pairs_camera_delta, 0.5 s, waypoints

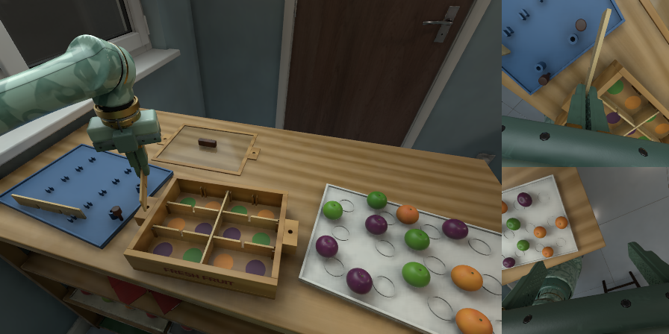R 530 33 195, 0 75 66, 90 29 -33, 110. L -227 5 509, 0 75 66, 96 -19 22, 3. Base. Head 26 41. Camera 456, 0 -75 -66

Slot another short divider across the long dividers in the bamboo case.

R: position x=+0 y=+0 z=+0 | L: position x=+93 y=+57 z=-41 rotation rx=-0.2 ry=+21.2 rz=+18.5 grip=-3 | base forward=+0 left=+0 turn_left=+0.0
